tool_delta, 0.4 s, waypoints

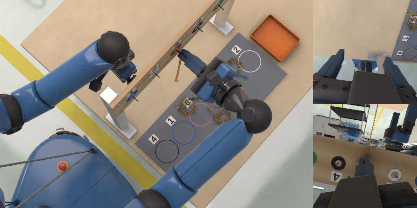R 75 1097 320, -64 32 70, -59 38 -71, 1. L -94 1298 333, 0 100 0, 67 0 -74, 94. Camera 1480, 0 98 18, 100 0 0

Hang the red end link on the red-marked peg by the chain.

R501500500500500500512
